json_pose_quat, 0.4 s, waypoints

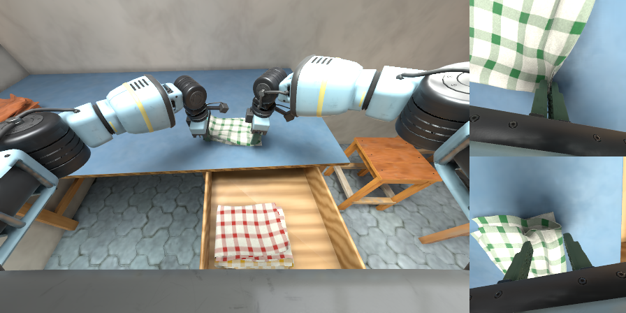R 631 -71 841, 13 11 -99, -99 6 -13, 50. L 646 106 817, 16 -8 -98, -98 5 -16, 4. Base. Head 0 52. Camera 206 0 1251, 62 0 -78, 0 -100 0
{"right": {"position": [0.631, -0.071, 0.841], "rotation": [0.085, -0.685, 0.723, -0.006], "gripper": 0.050}, "left": {"position": [0.646, 0.106, 0.817], "rotation": [0.031, -0.683, 0.725, -0.084], "gripper": 0.004}, "base": [0.000, 0.000, 0.000], "head": [-0.001, 0.902]}

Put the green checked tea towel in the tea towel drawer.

{"right": {"position": [0.630, -0.070, 0.837], "rotation": [0.076, -0.689, 0.721, -0.003], "gripper": 0.047}, "left": {"position": [0.646, 0.107, 0.813], "rotation": [0.030, -0.683, 0.725, -0.081], "gripper": 0.006}, "head": [-0.003, 0.900]}
